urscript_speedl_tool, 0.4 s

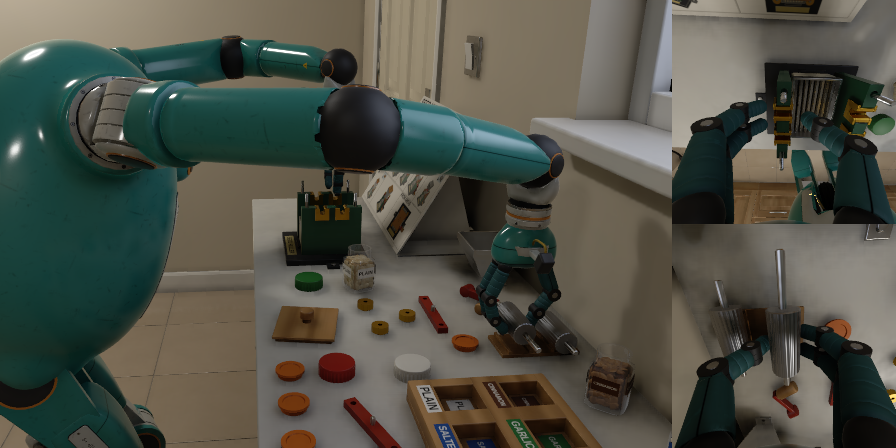R 268 420 840, 0 100 0, -99 0 -13, 27, tips 0 -21 145, 12 22 146, -12 22 146. L 6 340 1283, -1 100 -1, 11 -1 -99, 37, tips 0 28 145, 12 -27 146, -12 -26 147. Base. Camera 1284, 1 32 95, 100 -2 0

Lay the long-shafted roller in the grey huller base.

speedl(in_tool([-0.134, 0.076, -0.107, 0.00, 0.00, 0.00]), a=5) # right
rq_move(230) # right
set_thumb([0.000, 0.000, 0.000]) # right
set_index([0.000, 0.000, 0.000]) # right
set_middle([0.000, 0.000, 0.000]) # right
speedl(in_tool([-0.005, -0.122, -0.043, 0.02, 0.01, -0.46]), a=5) # left
rq_move(165) # left
set_thumb([0.000, 0.000, 0.000]) # left
set_index([0.000, -0.003, 0.000]) # left
set_middle([0.000, 0.000, 0.000]) # left
set_base([0.000, 0.000, 0.000])
